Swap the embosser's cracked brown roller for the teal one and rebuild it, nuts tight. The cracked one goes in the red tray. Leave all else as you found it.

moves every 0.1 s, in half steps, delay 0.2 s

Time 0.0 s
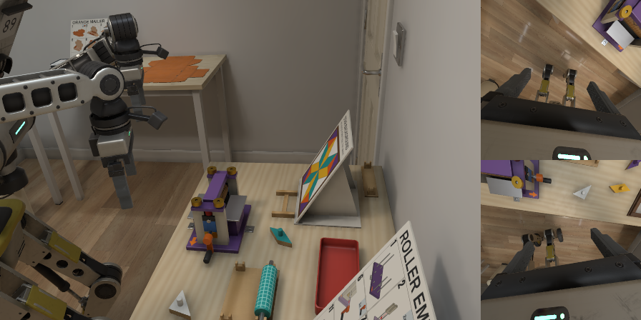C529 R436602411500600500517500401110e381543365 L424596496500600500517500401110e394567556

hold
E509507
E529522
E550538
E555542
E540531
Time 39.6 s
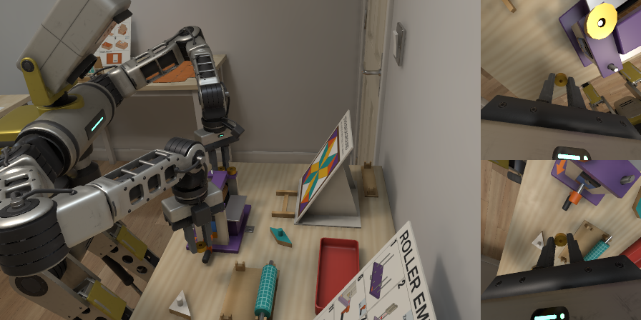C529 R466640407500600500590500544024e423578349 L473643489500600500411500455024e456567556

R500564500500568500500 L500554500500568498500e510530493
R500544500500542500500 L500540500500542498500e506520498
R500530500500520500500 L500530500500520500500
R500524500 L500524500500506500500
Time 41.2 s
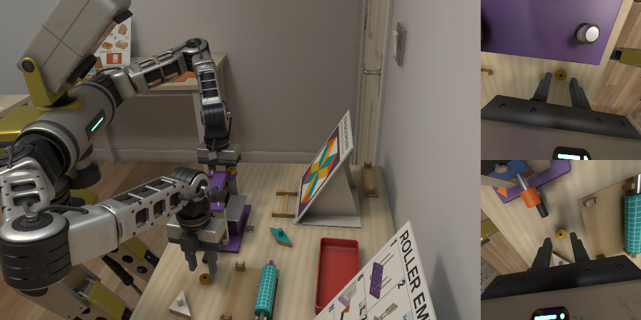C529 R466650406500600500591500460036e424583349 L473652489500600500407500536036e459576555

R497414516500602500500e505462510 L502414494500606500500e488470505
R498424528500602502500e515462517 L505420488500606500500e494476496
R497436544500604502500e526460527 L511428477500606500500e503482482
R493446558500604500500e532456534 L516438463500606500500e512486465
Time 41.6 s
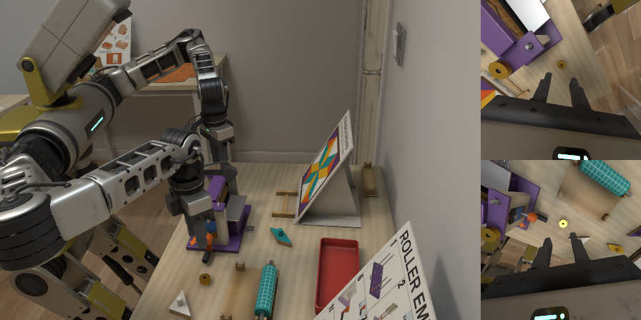C529 R466629410500600500531500405036e424573351 L474632487500600500465500594036e456567557

R492460575500604500500e541454546 L523450449500606500500e519492449
R493472585500602500500e545454555 L526462436500604500500e524500436
R493484581500596500500e541458558 L526478434500600500500e522506433
R492492571500588500500e533464552 L525490442500590500500e519510441
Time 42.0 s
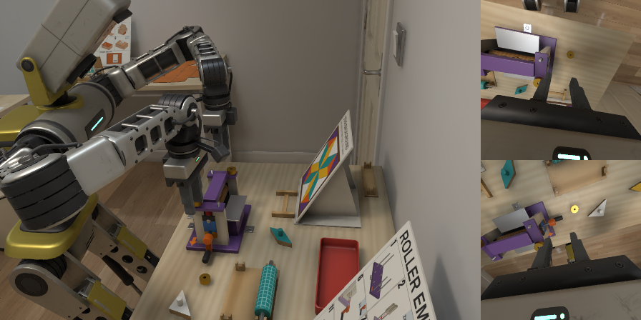C529 R464621423500600500464500407036e429566357 L478621479500600500534500594036e458566550

R495502546502566500500e522478535 L516500461500566500500e512512459
R497510524502540500500 L509508481500542498500e507510482
R498508508502518500500 L504508494500520498500
hold
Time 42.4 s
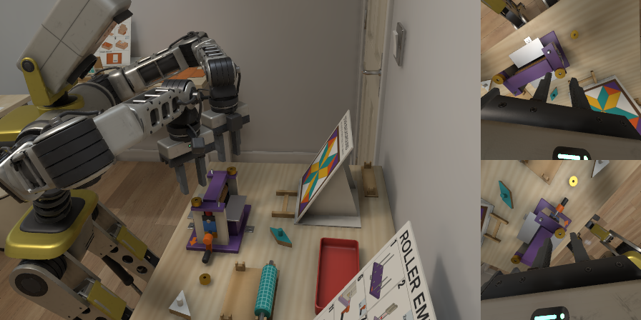C529 R463620435500600499419500441036e437558368 L482620468499600500580500560036e462567538

R500500500 L500500500
R502500500500500500500 L500502500500500500500
hold
R500504500 L500502500
R500518500 L500516500
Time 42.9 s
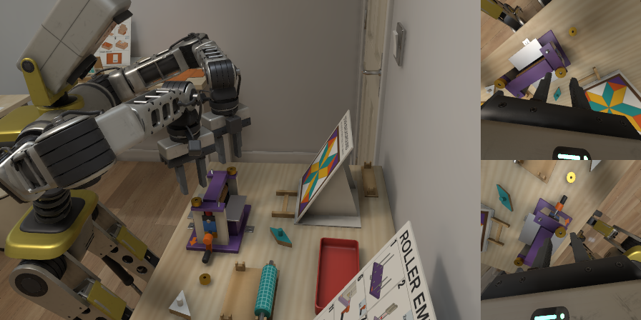C529 R463620436500600500417500445036e437558369 L482621468500600500583500556036e462568537

R500532500 L500532500
R500538500 L500538500
R500536500 L500534500
R500520500 L500520500
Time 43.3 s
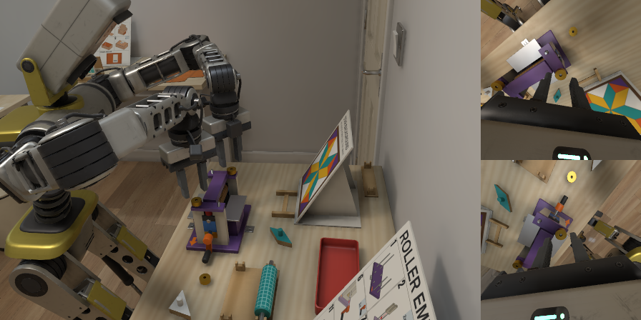C529 R463625436500600500417500445036e439561369 L482625468500600500583500556036e463571537

R500506500 L500508500
hold
hold
hold
